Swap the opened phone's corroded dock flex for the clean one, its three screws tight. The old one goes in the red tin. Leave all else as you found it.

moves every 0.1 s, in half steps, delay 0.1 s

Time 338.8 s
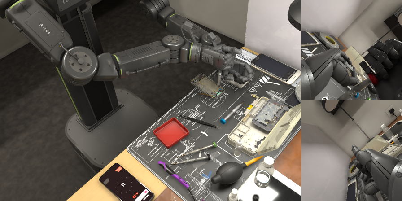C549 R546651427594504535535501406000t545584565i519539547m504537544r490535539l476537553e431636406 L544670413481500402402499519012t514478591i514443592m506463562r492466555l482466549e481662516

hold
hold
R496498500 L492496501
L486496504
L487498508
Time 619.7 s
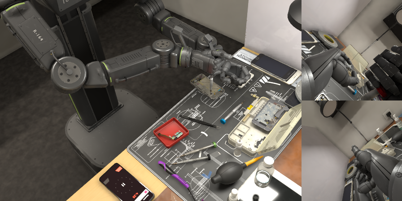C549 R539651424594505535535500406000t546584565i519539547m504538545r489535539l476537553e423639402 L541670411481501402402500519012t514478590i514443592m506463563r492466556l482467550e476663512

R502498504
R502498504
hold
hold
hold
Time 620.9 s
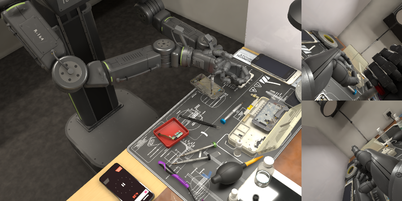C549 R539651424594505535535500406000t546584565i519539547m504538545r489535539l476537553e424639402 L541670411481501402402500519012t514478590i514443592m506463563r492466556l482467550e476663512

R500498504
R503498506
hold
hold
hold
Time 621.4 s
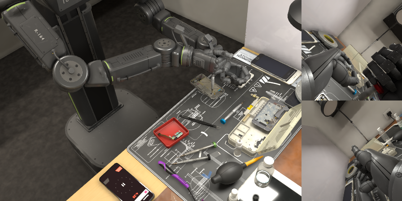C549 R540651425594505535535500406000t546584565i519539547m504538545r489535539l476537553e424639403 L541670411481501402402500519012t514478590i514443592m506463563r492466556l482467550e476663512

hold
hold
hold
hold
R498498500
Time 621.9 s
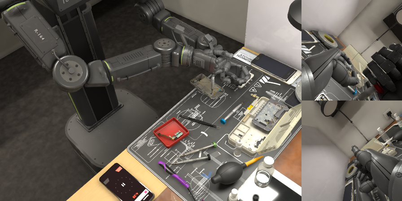C549 R540651425594505535535500406000t546584565i519539547m504538545r489535539l476537553e424639403 L541670411481501402402500519012t514478590i514443592m506463563r492466556l482467550e476663512

hold
R500496502
hold
R500496504
hold
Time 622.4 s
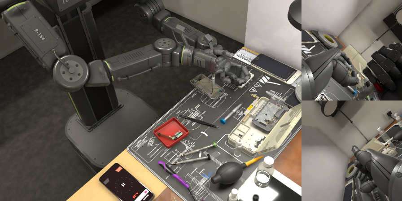C549 R540651425594505535535500406000t546584565i519539547m504538545r489535539l476537553e424639403 L541670411481501402402500519012t514478590i514443592m506463563r492466556l482467550e476663512

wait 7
R498498502
R500500502
hold
hold
R498498502
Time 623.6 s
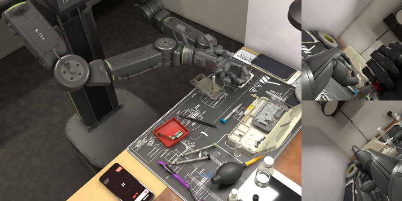C549 R540651426594505535535500406000t546584565i519539547m504538545r489535539l476537553e425639403 L541670411481501402402500519012t514478590i514443592m506463563r492466556l482467550e476663512

hold
hold
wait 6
R493494493504504496500
R486488485509508491500
R477484476514514484500
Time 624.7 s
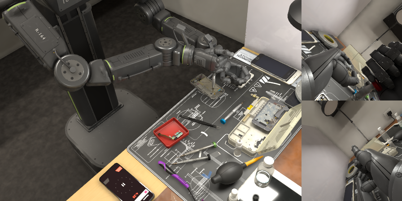C549 R540651425594504534534500406000t546584565i519539547m504538545r489535539l476537553e425639404 L541670411481501402402500519012t514478590i514443592m506463563r492466556l482467550e476663512

R470484469520518480500
R464486464522522477500e476520505
R459490460523522475500
R455492461523524475500
R453498461523524475500
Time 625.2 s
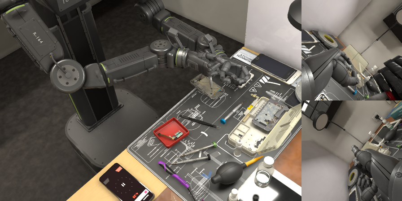C549 R535648418597487521523509403000t546584565i519539547m504538545r489535539l476537553e420643404 L541670411481501402402500519012t514478590i514443592m506463563r492466556l482467550e476663512

R451500461523524475500
R452504465523522475500
R454506469523522475500e482520516
R457510473523522475500e486518520
R465510478520520478500e492514519
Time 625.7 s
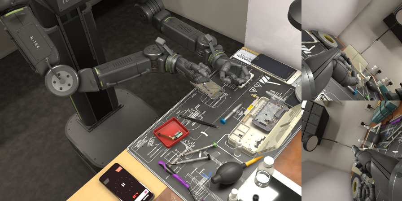C549 R525648410595468501509524403000t546584565i519539547m504538545r489535539l476537553e414649407 L541670411481501402402500519012t514478590i514443592m506463563r492466556l482467550e476663512

R472508485516516482500
R483504492
hold
hold
hold
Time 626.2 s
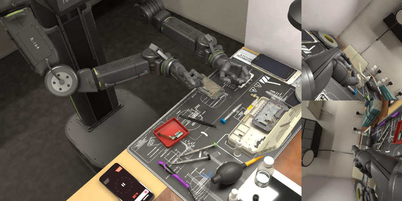C549 R520649406590459488503533406000t546584565i519539547m504538545r489535539l476537553e412651410 L541670411481501402402500519012t514478590i514443592m506463563r492466556l482467550e476663512

hold
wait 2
R492502497506504495500
R485506492511508489500
R474514485516512482500
R465520480522514477500
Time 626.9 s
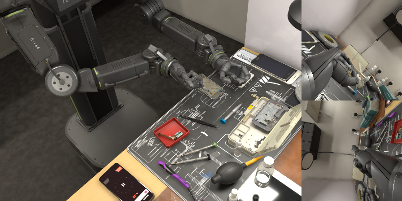C549 R518650405588456484502537407000t546584565i519539547m504538545r489535539l476537553e412652411 L541670411481501402402500519012t514478590i514443592m506463563r492466556l482467550e476663512

R459526478525518475500
R458528481527518473500e485524542
R458530483527520473500e484526552
R458534485527520473500e485528558
R458536487527520473500e487524560
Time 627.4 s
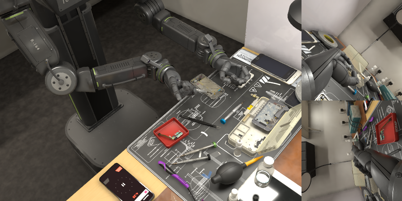C549 R510655400576445465499553415000t546584565i519539547m504538545r489535539l476537553e409656418 L541670411481501402402500519012t514478590i514443592m506463563r492466556l482467550e476663512

R460538488527518473500e491520559
R465532492523516475500e494514551
R473526495518512480500e496510539
R484516498
R492506499506504495500
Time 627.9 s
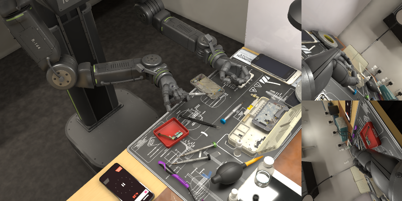C549 R502662397560441447500567426000t546584565i519539547m504538545r489535539l476537553e407660429 L541670411481501402402500519012t514478590i514443592m506463563r492466556l482467550e476663512

R496500500
hold
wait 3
R498504502
R501508506
R501510506
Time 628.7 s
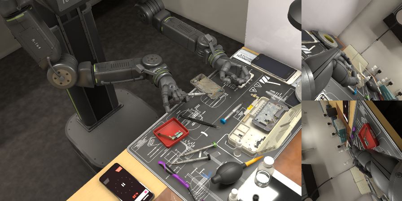C549 R502663397559441445500568427000t546584565i519539547m504538545r489535539l476537553e407660430 L541670411481501402402500519012t514478590i514443592m506463563r492466556l482467550e476663512

R503506506e509496495
hold
hold
hold
hold
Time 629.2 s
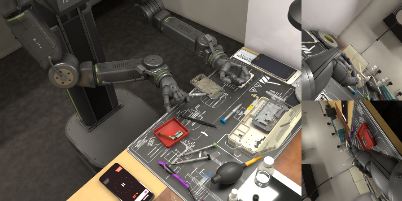C549 R502664398559441445500568427000t546584565i519539547m504538545r489535539l476537553e408660430 L541670411481501402402500519012t514478590i514443592m506463563r492466556l482467550e476663512

hold
R498500500
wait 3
R500498502
R500496502
hold
hold
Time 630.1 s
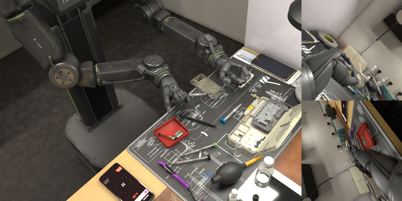C549 R503664398559441445500568427000t546584565i519539547m504538545r489535539l476537553e408660430 L541670411481501402402500519012t514478590i514443592m506463563r492466556l482467550e476663512

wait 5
R500500502
R502500502e507494491
hold
hold
hold
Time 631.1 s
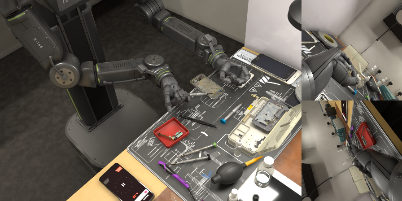C549 R503664398559441445500568427000t546584565i519539547m504538545r489535539l476537553e409659429 L541670411481501402402500519012t514478590i514443592m506463563r492466556l482467550e476663512

hold
hold
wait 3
R498498502
hold
hold
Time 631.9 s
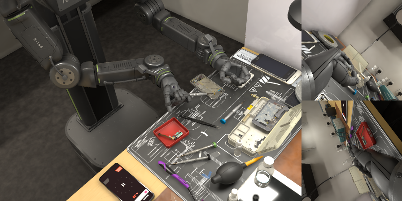C549 R503664398559441445500568427000t546584565i519539547m504538545r489535539l476537553e409659429 L541670411481501402402500519012t514478590i514443592m506463563r492466556l482467550e476663512

hold
hold
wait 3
R500498500
hold
hold
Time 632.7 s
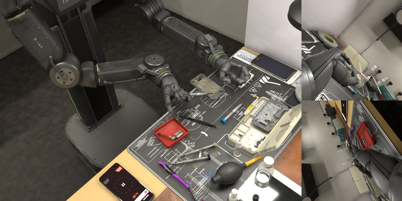C549 R503664398559441445500568427000t546584565i519539547m504538545r489535539l476537553e409659429 L541670411481501402402500519012t514478590i514443592m506463563r492466556l482467550e476663512

hold
hold
hold
hold
hold
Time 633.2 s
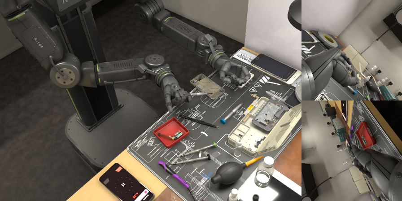C549 R504664398559441445500568427000t546584565i519539547m504538545r489535539l476537553e409659429 L541670411481501402402500519012t514478590i514443592m506463563r492466556l482467550e476663512

hold
hold
R496498500
R496496500
R496494500
R496494500
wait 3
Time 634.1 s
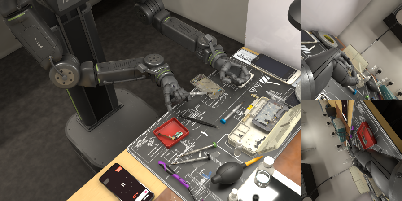C549 R503664398559441445500568427000t546584565i519539547m504538545r489535539l476537553e409659429 L541670411481501402402500519012t514478590i514443592m506463563r492466556l482467550e476663512

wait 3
R504488500494496505500 L502500498
R510476501491492509500 L505500491
R521464504483488514500 L509500487
R527458507478484519500 L512500484
R535456508474480523500 L514500482
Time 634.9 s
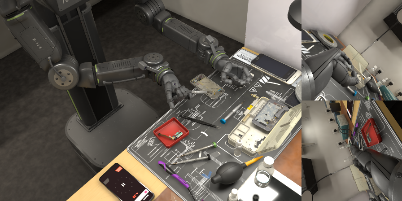C549 R506660399565441452500563422000t546584565i519539547m504538545r489535539l476537553e408659427 L542670409481500402402500519012t514478590i514443592m506463563r492466556l482467550e476663510

R539458510475480525500 L514502482
R541462509475480525500 L512500483
R544466511473478525500 L510500485
R546468513473478525500 L511500487
R548470515473478525500 L511500487
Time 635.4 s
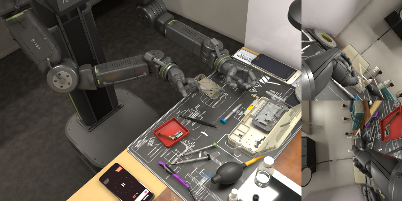C549 R516652402581448474502547412000t546584565i519539547m504538545r489535539l476537553e410657422 L545670406481500402402500519012t514478590i514443592m506463563r492466556l482467550e478662505

R550474516475478525500 L509500489
R550478516475478525500 L507500489
R552480516475480525500 L505500491
R552482516473480525500 L505500491
R552486518473480525500 L505498493
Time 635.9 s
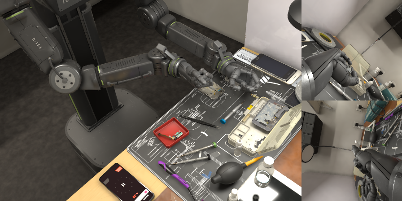C549 R527647406592461496509531405000t546584565i519539547m504538545r489535539l476537553e414653417 L547671403481500402402500519012t514478590i514443592m506463563r492466556l482467550e480661501

R553488520473478525500 L503498494
R553492520475478525500 L502498496
R551494522475478525500
R549498523475478525500
R547500523473480525500e534466480
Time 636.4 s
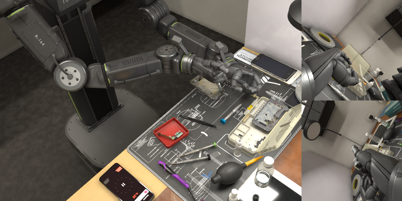C549 R539646411596479517520514403000t546584565i519539547m504538545r489535539l476537553e420648413 L548671402481501402402500519012t514478590i514443592m506463563r492466556l482467550e481660500

R545506525473480525500e536464480
R541508525475480525500
R535508524478482523500
R524506519484486518500e525470487
R513504511489492511500e517478490
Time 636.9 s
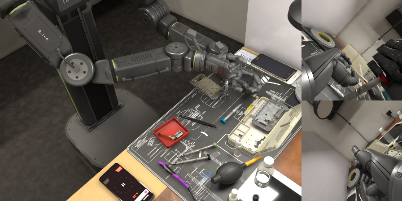C549 R549649416595500532532501405000t546584565i519539547m504538545r489535539l476537553e428642410 L548671402481501402402500519012t514478590i514443592m506463563r492466556l482467550e481660500

hold
hold
hold
hold
hold
hold
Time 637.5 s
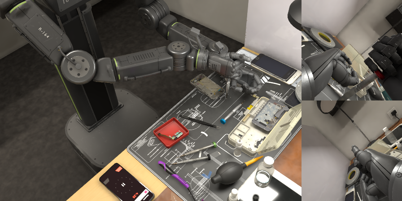C549 R550649417594505534534499406000t546584565i519539547m504538545r489535539l476537553e430639409 L548671402481501402402500519012t514478590i514443592m506463563r492466556l482467550e481660500

R498506500
R498514502e504494500
R498516502e506492497
R498510500e507490495
Re504492498
hold
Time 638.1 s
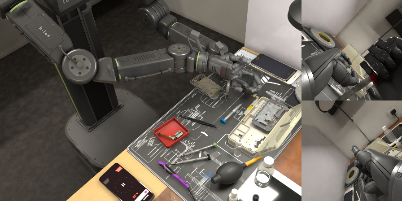C549 R550652417594505534534499406000t546584565i519539547m504538545r489535539l476537553e430638408 L548671402481501402402500519012t514478590i514443592m506463563r492466556l482467550e481660500

R496500500
hold
hold
hold
hold
hold
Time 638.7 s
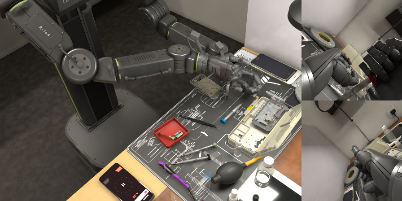C549 R550652417594505534534499406000t546584565i519539547m504538545r489535539l476537553e430638408 L548671402481501402402500519012t514478590i514443592m506463563r492466556l482467550e481660500

Re506492495
hold
R498498500
hold
hold
hold
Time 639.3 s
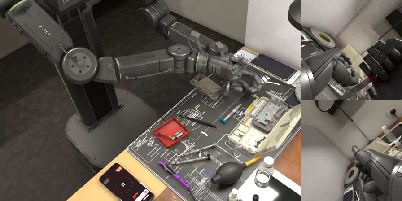C549 R550652417594505534534499406000t546584565i519539547m504538545r489535539l476537553e431637408 L548671402481501402402500519012t514478590i514443592m506463563r492466556l482467550e480660500

hold
hold
hold
R498500500
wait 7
R496488500
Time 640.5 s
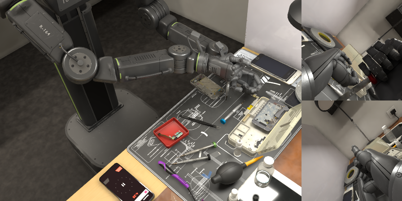C549 R550652417594505534534499406000t546584565i519539547m504538545r489535539l476537553e431637408 L548671402481501402402500519012t514478590i514443592m506463563r492466556l482467550e481660500

R496480500
R496480500
hold
hold
hold
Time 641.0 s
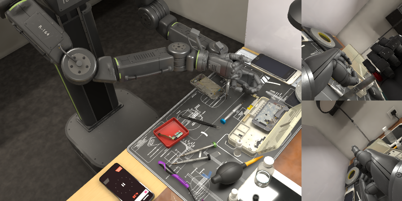C549 R550650417594505534534499406000t546584565i519539547m504538545r489535539l476537553e431636407 L548671402481501402402500519012t514478590i514443592m506463563r492466556l482467550e480660500

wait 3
R491490511 L495496511
R485484524 L490494521
R476486539 L482490536
R471492548 L475490545
R473498545 L473492543
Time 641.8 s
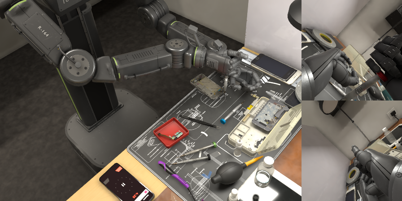C549 R548648420594505534534499406000t546584565i519539547m504538545r489535539l476537553e429637406 L547670405482501402402500518012t514478590i514443592m506463563r492466556l482467550e480661503

R478502537 L476494537
R485506524e496504502 L483496524
R490510515 L489498513e498502518
R495506507500498500500 L495498507
hold
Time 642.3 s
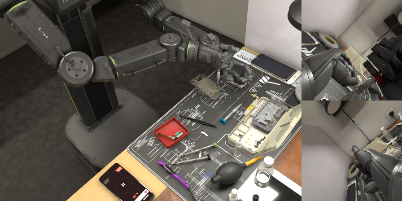C549 R544650428594505534534499406000t546584565i519539547m504538545r489535539l476537553e427640407 L543670412481501402402500519012t514478590i514443592m506463563r492466556l482467550e477663513

hold
hold
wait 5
R498502502
R500504502
R500506502
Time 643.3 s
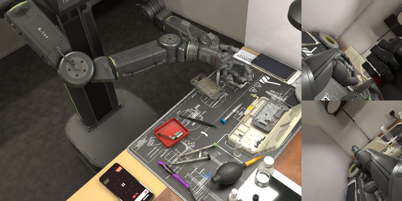C549 R544650428594505535535499406000t546584565i519539547m504538545r489535539l476537553e428640407 L543670412481501402402500519012t514478590i514443592m506463563r492466556l482467550e477663513

R500506500
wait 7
R496498500
hold
R496500498
R496498498
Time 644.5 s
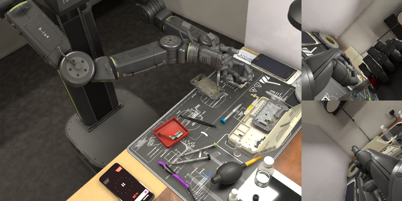C549 R544651428594505535535499406000t546584565i519539547m504538545r489535539l476537553e428640408 L543670412481501402402500519012t514478590i514443592m506463563r492466556l482467550e477663513

R496498498
hold
hold
hold
hold
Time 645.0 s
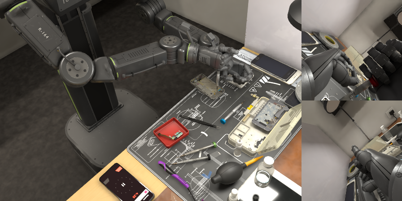C549 R544651428594505535535499406000t546584565i519539547m504538545r489535539l476537553e427640408 L543670412481501402402500519012t514478590i514443592m506463563r492466556l482467550e477663513

hold
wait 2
R498498500
R500498500
hold
R498498498
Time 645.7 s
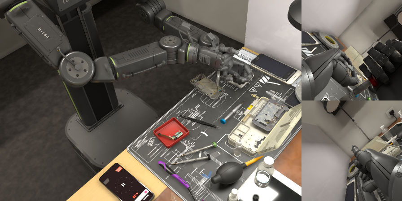C549 R544651428594505535535499406000t546584565i519539547m504538545r489535539l476537553e427640408 L543670412481501402402500519012t514478590i514443592m506463563r492466556l482467550e477663513

hold
R496500496
hold
hold
R496498500
hold
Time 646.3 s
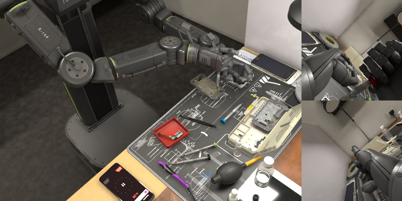C549 R544652427594505535535499406000t546584565i519539547m504538545r489535539l476537553e427640408 L543670412481501402402500519012t514478590i514443592m506463563r492466556l482467550e477663513

hold
hold
R498498500
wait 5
R500498500
hold
R498498498
R496498498
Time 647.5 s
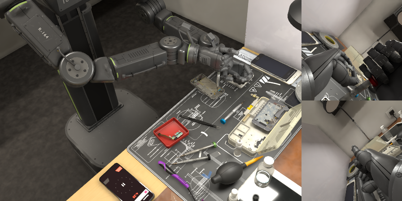C549 R544652427594505535535499406000t546584565i519539547m504538545r489535539l476537553e427640408 L543670412481501402402500519012t514478590i514443592m506463563r492466556l482467550e477663513

R494498497
hold
hold
hold
hold
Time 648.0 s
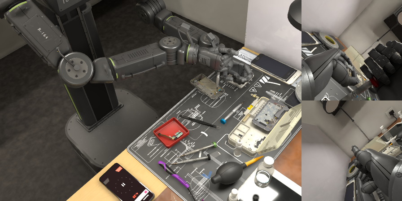C549 R544651427594505535535499406000t546584565i519539547m504538545r489535539l476537553e427640407 L543670412481501402402500519012t514478590i514443592m506463563r492466556l482467550e477663513

hold
hold
hold
hold
hold
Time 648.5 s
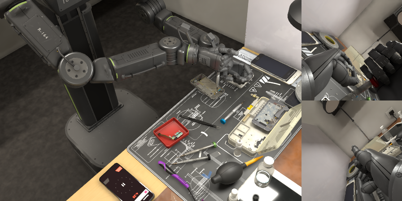C549 R544651427594505535535499406000t546584565i519539547m504538545r489535539l476537553e427640407 L543670412481501402402500519012t514478590i514443592m506463563r492466556l482467550e477663513

R498498502
hold
R500496502
hold
hold
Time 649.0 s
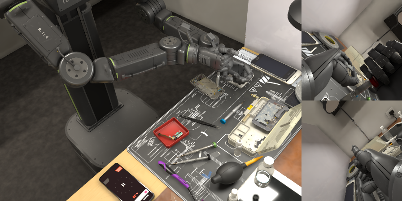C549 R544651427594505535535499406000t546584565i519539547m504538545r489535539l476537553e427640407 L543670412481501402402500519012t514478590i514443592m506463563r492466556l482467550e477663513

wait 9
R496498500
R494498499
R492498497
hold
R494498497
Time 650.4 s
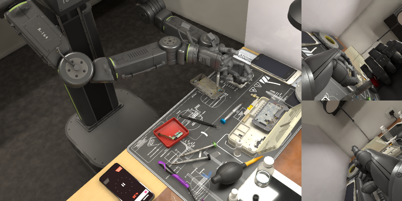C549 R544651427594505535535499406000t546584565i519539547m504538545r489535539l476537553e427640407 L543670412481501402402500519012t514478590i514443592m506463563r492466556l482467550e477663513

hold
hold
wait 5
R496498498
hold
R496500498
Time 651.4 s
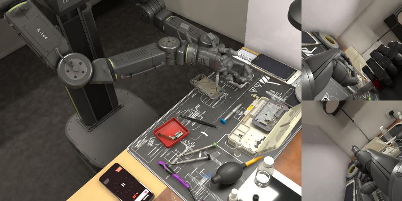C549 R543651426594505535535499406000t546584565i519539547m504538545r489535539l476537553e426640407 L543670412481501402402500519012t514478590i514443592m506463563r492466556l482467550e477663513

hold
hold
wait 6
R500498502
hold
R500498502
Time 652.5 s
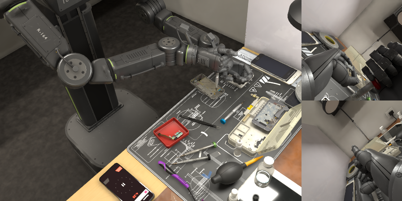C549 R543651426594505535535499406000t546584565i519539547m504538545r489535539l476537553e426640407 L543670412481501402402500519012t514478590i514443592m506463563r492466556l482467550e477663513

hold
hold
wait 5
R498500500
hold
R500500502
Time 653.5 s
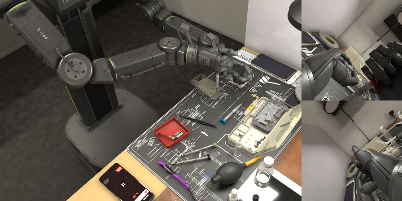C549 R544651426594505535535499406000t546584565i519539547m504538545r489535539l476537553e427640407 L543670412481501402402500519012t514478590i514443592m506463563r492466556l482467550e477663513

hold
hold
hold
hold
hold
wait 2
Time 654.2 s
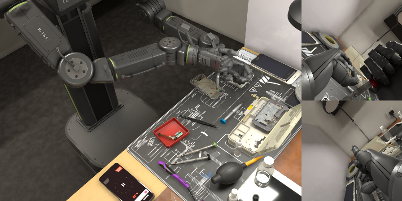C549 R544652427594505535535499406000t546584565i519539547m504538545r489535539l476537553e427640407 L543670412481501402402500519012t514478590i514443592m506463563r492466556l482467550e477663513

R498498500
hold
hold
hold
hold
hold
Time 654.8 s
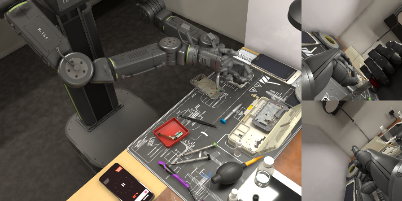C549 R544652427594505535535499406000t546584565i519539547m504538545r489535539l476537553e427640407 L543670412481501402402500519012t514478590i514443592m506463563r492466556l482467550e477663513

hold
hold
hold
hold
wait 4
R498496500
